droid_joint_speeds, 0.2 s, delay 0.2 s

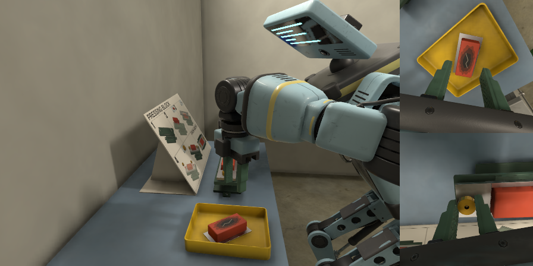R joints 121 2 -82 83 -92 98 -113, 486 62 896, 0 0 -100, -24 97 0, 25. L joints -35 107 77 116 -80 95 -96, 440 378 936, 1 0 -100, -67 75 0, 42. Torso joints 332. Base. Camera 388 916 1229, 23 -93 -30, -97 -23 -3

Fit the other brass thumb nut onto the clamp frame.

[-0.03, 0.01, 0.03, 0.01, -0.01, 0.02, 2.00, 0.83, 0.00, 0.00, 0.00, 0.01, 0.00, 0.00, 0.01, 0.61, 0.000, 0.000, 0.000, 0.00]
